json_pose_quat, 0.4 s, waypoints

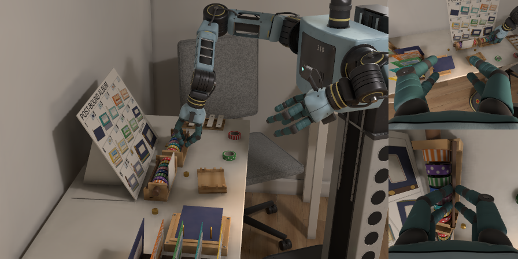R 490 -158 55, 23 -11 -97, -88 40 -26, 3, tips 18 -8 131, 19 11 131, -19 10 131, -19 -9 131. L 400 329 318, 65 -54 -53, -64 -77 0, 56, tips 19 36 131, 19 -36 131, -19 -36 131, -19 36 131. Base. Camera 942 1350 814, -28 -87 -42, -95 31 0
{"right": {"position": [0.490, -0.158, 0.055], "rotation": [0.070, -0.537, 0.833, -0.111], "gripper": 0.003, "thumb": [0.018, -0.008, 0.131], "index": [0.019, 0.011, 0.131], "middle": [-0.019, 0.010, 0.131], "ring": [-0.019, -0.009, 0.131]}, "left": {"position": [0.400, 0.329, 0.318], "rotation": [0.164, 0.823, -0.298, 0.455], "gripper": 0.056, "thumb": [0.019, 0.036, 0.131], "index": [0.019, -0.036, 0.131], "middle": [-0.019, -0.036, 0.131], "ring": [-0.019, 0.036, 0.131]}, "base": [0.000, 0.000, 0.000]}

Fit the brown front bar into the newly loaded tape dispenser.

{"right": {"position": [0.487, -0.156, 0.064], "rotation": [0.069, -0.538, 0.833, -0.111], "gripper": 0.017, "thumb": [0.018, -0.016, 0.131], "index": [0.019, 0.017, 0.131], "middle": [-0.019, 0.016, 0.131], "ring": [-0.019, -0.016, 0.131]}, "left": {"position": [0.401, 0.330, 0.317], "gripper": 0.057, "thumb": [0.019, 0.037, 0.131], "index": [0.019, -0.037, 0.130], "ring": [-0.019, 0.037, 0.131]}}
